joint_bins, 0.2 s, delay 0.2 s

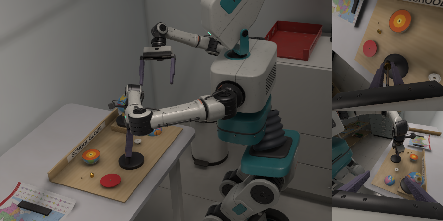R joints 70 34 -49 88 113 -90 133, 463 -50 975, -20 73 -65, 98 21 -7, 128. L joints 91 42 -98 104 -103 103 93, 456 288 816, 2 40 -92, 53 -78 -33, 23. Torso joints 267. Base. Camera -430 1705 2018, 38 -77 -52, -92 -39 -8

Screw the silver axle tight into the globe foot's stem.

125 129 127 129 127 130 126 255 129 127 122 128 127 122 38 0 135 128 128 128
